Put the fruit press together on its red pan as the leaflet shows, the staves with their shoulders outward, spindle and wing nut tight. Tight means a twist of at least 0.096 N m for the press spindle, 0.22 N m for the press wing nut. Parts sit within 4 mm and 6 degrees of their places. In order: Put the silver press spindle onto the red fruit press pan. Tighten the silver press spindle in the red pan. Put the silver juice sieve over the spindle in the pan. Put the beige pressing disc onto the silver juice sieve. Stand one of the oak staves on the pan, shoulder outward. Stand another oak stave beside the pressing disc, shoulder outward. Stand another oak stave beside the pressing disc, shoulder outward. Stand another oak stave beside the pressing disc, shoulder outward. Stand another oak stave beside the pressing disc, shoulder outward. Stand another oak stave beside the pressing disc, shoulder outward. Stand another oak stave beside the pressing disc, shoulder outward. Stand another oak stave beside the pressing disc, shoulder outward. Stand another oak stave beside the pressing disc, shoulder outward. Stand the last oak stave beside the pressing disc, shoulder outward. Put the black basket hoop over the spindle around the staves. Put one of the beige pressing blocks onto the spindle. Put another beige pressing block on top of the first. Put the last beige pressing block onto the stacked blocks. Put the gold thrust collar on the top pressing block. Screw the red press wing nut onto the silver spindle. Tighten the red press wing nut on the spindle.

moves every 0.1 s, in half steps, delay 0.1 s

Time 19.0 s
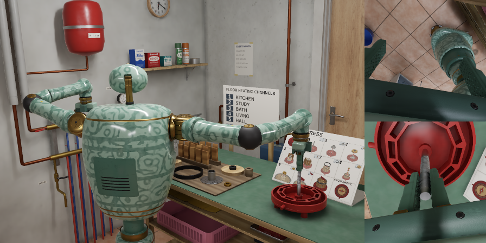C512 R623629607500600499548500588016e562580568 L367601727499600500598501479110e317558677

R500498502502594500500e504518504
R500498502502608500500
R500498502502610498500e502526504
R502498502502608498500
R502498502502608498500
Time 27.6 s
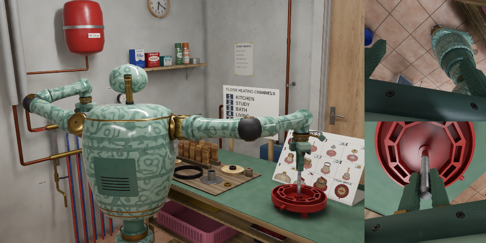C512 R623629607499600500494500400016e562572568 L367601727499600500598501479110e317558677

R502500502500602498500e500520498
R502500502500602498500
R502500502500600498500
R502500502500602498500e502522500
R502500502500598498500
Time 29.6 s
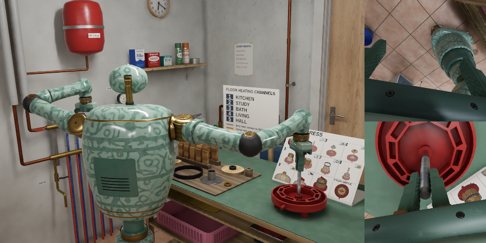C512 R623629607499600500486500599016e563587569 L367601727499600500598501479110e317559677

hold
hold
R500498498500492498500e500506498
R500498498500456500500e500498500
R500500500500418500500
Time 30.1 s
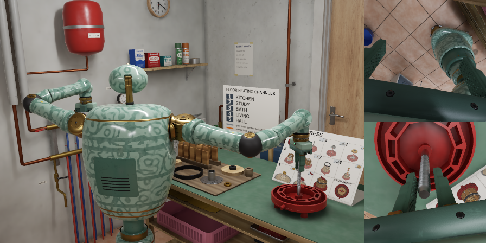C512 R623629607501600500479501598026e563588569 L367601727499600500598501479110e317558677

R500500500500402500500
R500498500500400500500
R500498500498400500500e500480498
R500500500498400500500
R500500500500398500500
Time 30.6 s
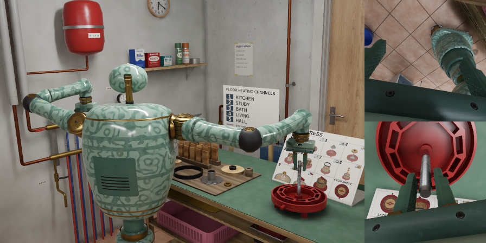C512 R623629607501600499409501541026e563583568 L367601727499600500598501479110e317558677

R500500498500398500500e496484496
R500498500500400500500
R500498500498398500500
R500498500498398500500e502484502
R500500500500398500500
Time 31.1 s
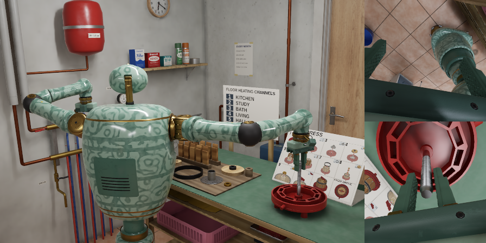C512 R623629607501600499415500447026e562577568 L367601727499600500598501479110e317558677

R500500500500398500500
R500500498498400500500e498486500
R500498498498398500500
R500498500500398500500
R500500500500398500500e498486500
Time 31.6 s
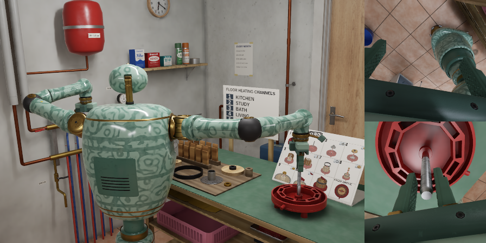C512 R623629607501600499497499400026e562572568 L367601727499600500598501479110e317558677

R500500498500398500500
R500498498498398502500e498488502
R500498500498400500500
R500500502500400500500
R500500498500400500500e500490502
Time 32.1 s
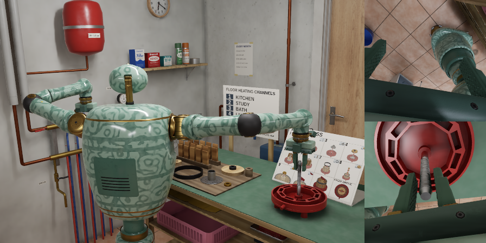C512 R623629607501600499582499442026e562568569 L367601727499600500598501479110e317558677

R500500498500400500500
R500500500498398502500e500490504
R500498500498400502500
R500498500500406500500
R500500500500442500500
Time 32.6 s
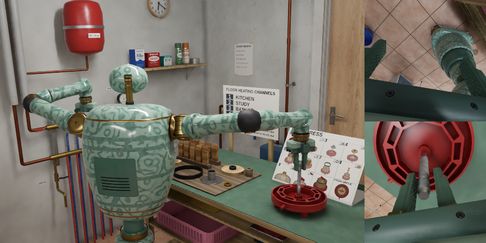C512 R623629607500600499594500535026e562565570 L367601727499600500598501479110e317558677

R498500500
R500500500500498500500e500508498
hold
hold
R498498500500500500474
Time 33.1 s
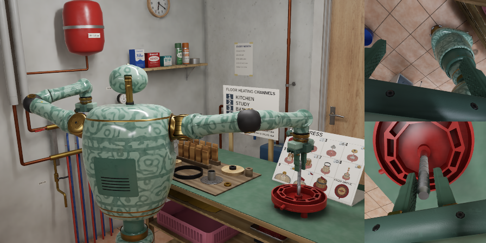C512 R623629607500600500586500550026e562565570 L367601727499600500598501479110e317558677

hold
hold
hold
R502500500500508498500
R502500500500544498500
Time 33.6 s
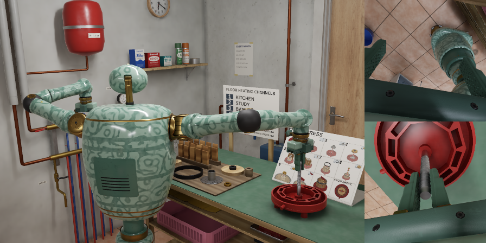C512 R622629607500600499587500550016e562565569 L367601727499600500598501479110e317558677

R504500500502582498500
R502500500502598498500e499514494
R502500500502602498500
R502500500502602498500
R502500500502596498500e500514496
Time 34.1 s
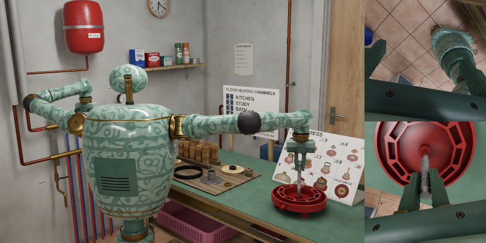C512 R623629607500600499596500471016e562566569 L367601727499600500598501479110e317558677

R502500500502558498500
hold
R502498500500502498500
hold
hold
R502500500500542498500
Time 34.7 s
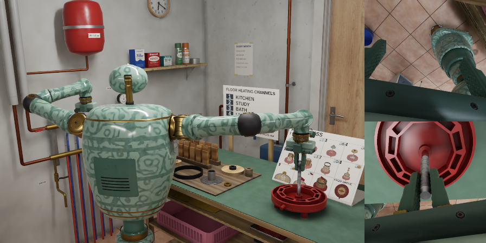C512 R623629607499600499579500439016e562568569 L367601727499600500598501479110e317558677

R502500500500586498500e500514496
R502500500500600496500
R502500500500602496500
R502500500500602498500e500520496
R502500502500602498500
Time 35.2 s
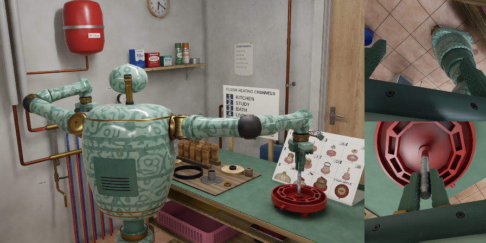C512 R623629607500600500520500402016e562570568 L367601727499600500598501479110e317558677

R502500502500600498500
R500500502500600498500
R500500502500602498500e500520498
R502498502500602498500
R502498502502602498500
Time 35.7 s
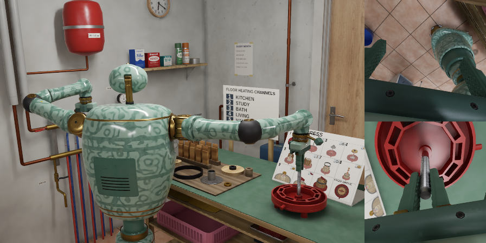C512 R623629607500600499430499429016e562575568 L367601727499600500598501479110e317558677

R502498502502600498500e502522500
R502498502502602498500
R502498502502602498500
R502498502502600498500e502522502
R502498502502600498500
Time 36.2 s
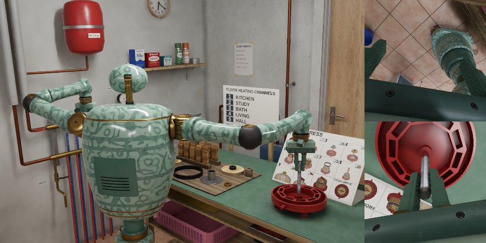C512 R623629607500600499402500520016e563580568 L367601727499600500598501479110e317558677

R502498502502600498500
R502498502500602498500e500528504
R502498502500600498500
R502498502502594496500
R502498502502558496500
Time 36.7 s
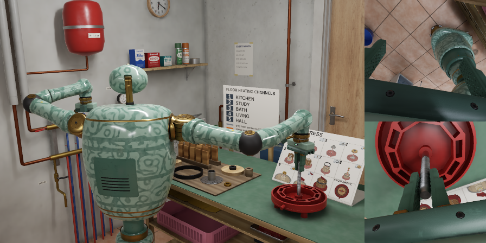C512 R622630607499600499461500592016e563587569 L367601727499600500598501479110e317559677

R502498502500518498510
hold
hold
hold
R500500498500492500500
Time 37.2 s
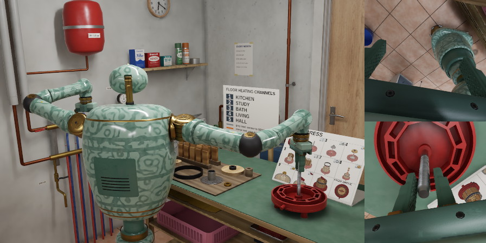C512 R623629607500600499486501599026e563588569 L367601727499600500598501479110e317559677

R500500498500456500500
R500500500500418500500
R500500500500402500500e498486496
R500498500500398500500
R500498500498398500500
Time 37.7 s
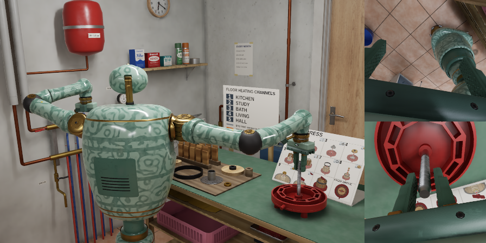C512 R623630607501600500439501579026e563585568 L367601727499600500598501479110e317559677

R500500500498400500500
R500500500500398500500e502484500
R500498498500400500500
R500500498500400500500
R500500500498400500500e498482500
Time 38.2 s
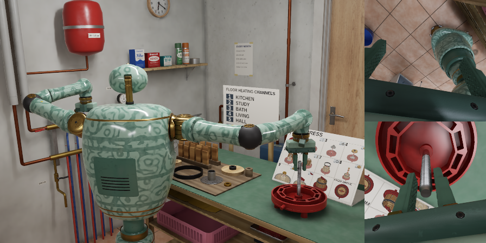C512 R623629607500600500400500492026e562579568 L367601727499600500598501479110e317558677

R500498500498400500500
R500498500500398500500e500488500
R500500498500398500500
R500500498500398500500
R500498500498400500500e500486502
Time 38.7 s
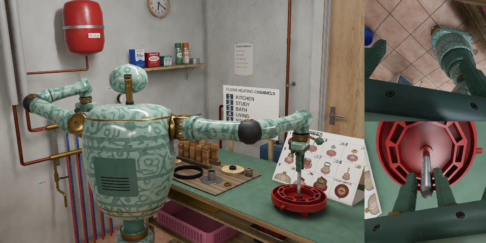C512 R623630607500600500451500413026e562574568 L367601727499600500598501479110e317558677

R500498500498398500500
R500500500500398500500
R500500500500400500500e498490500
R500498500500400500500
R500498500498400500500
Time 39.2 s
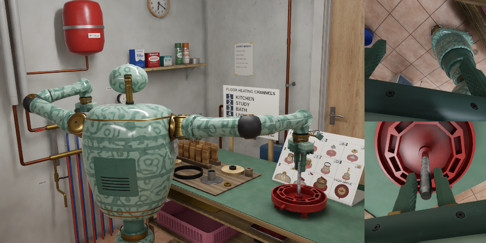C512 R623630607501600500545499411026e562570568 L367601727499600500598501479110e317558677

R500500498498398500500e500488502
R500500500500400502500
R500500498500400502500
R500500500500406500500e498490502
R498498500500442500500
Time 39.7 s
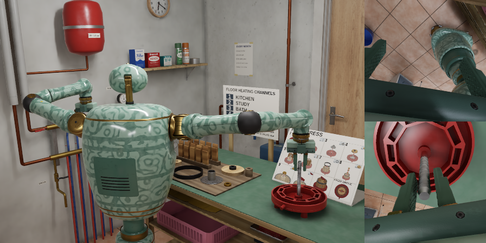C512 R623630607500600500599500488026e562566569 L367601727499600500598501479110e317558677

hold
hold
hold
R500500500498458500500
R500500500498420500500e500496502
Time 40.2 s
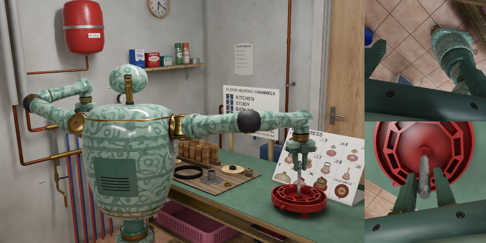C512 R623629607500600500599500513026e562565569 L367601727499600500598501479110e317558677

R500500500500442500500
hold
hold
hold
R500498500500500500474
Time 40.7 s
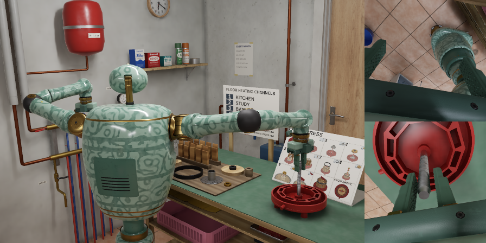C512 R623630607501600500586500550026e562565569 L367601727499600500598501479110e317558677

hold
hold
hold
R502498502500524498500
R502500502500566498500
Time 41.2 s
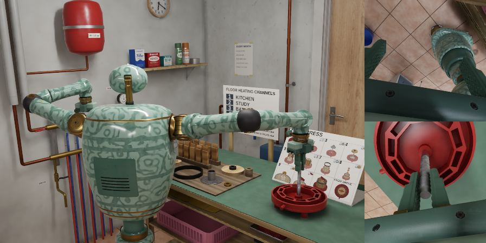C512 R623629607500600499586500550015e562565570 L367601727499600500598501479110e317558677

R502500502502594498500e500512496
R502500502502600498500
R502500502502600498500
R502500502502602498500e499516494
R502500502502604498500
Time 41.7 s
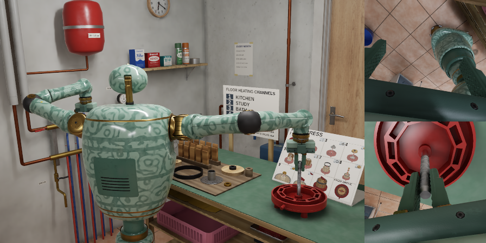C512 R623630607499600499596500472016e562566569 L367601727499600500598501479110e317558677

R502498502502602496500
R502498502502602496500e499520494
R502498502502602496500
R502498502500602498500
R502498500500602498500
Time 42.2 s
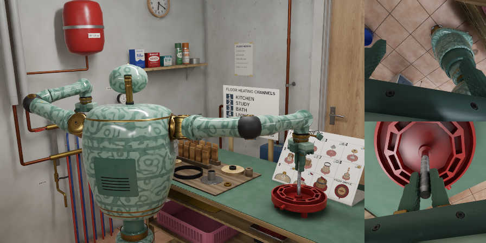C512 R623630607500600500530500404016e562571568 L367601727499600500598501479110e317558677

R502498502500602498500e500516498
R502498502500604498500
R502498502500604498500e500520498
R502498500500604498500
R502498502500602498500
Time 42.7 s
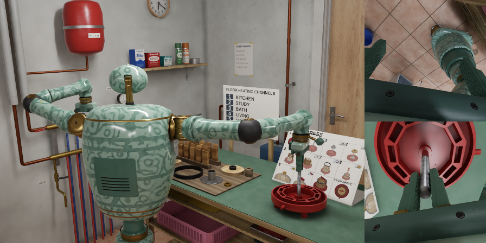C512 R623630607500600500437499422016e562575568 L367601727499600500598501479110e317558677

R502498502500602498500e502522500
R502498502500602498500
R502498502502602498500
R502498502502602498500e502522502
R502498502502602498500
